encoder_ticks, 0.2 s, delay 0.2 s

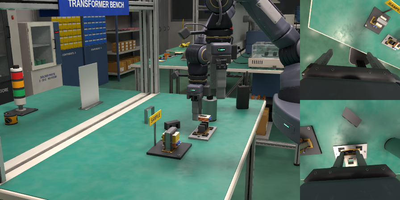R joints -21 47 -2 99 -26 43 61, 458 -59 68, 0 0 -100, -35 -94 0, 37. L joints -1 16 0 99 -22 68 10, 438 265 238, 0 0 -100, 0 -100 0, 110. Torso joints 475. Base. Camera 569 1131 429, 5 -97 -24, -100 -4 -2
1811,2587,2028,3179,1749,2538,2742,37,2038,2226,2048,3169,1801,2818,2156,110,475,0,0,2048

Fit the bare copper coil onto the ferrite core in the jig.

1814,2617,2019,3178,1742,2508,2748,29,2039,2226,2048,3169,1801,2818,2156,110,475,0,0,2048
